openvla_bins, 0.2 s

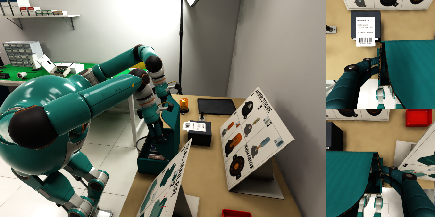R -4 110 687, 32 85 42, -11 47 -88, 0, tips 0 -6 145, 12 7 146, -12 9 147. L 32 16 879, 31 87 39, -25 47 -85, 0, tips 0 5 145, 12 -9 146, -12 -9 146. Base. Camera 615, -2 -88 -48

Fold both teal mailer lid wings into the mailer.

128 128 128 128 127 128 0 128 126 129 128 130 129 128 130 129 128 128 128 128 128 128 1 128 130 129 128 126 129 128 126 129 128 128 128
